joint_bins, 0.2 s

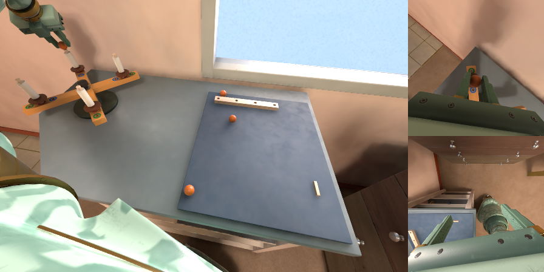R joints 153 73 -113 116 -117 137 -130, 390 -362 257, 0 0 -100, -84 -54 0, 110. L joints 96 84 -64 55 -138 93 -11, 450 790 184, 34 36 -87, 74 -67 1, 25. Torso joints 246. Base. Head 30 52. Camera 171 38 433, 53 31 -79, 50 -87 0

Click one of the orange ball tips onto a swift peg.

128 128 128 128 128 128 128 255 126 128 128 128 130 126 129 31 128 128 128 128 128 128
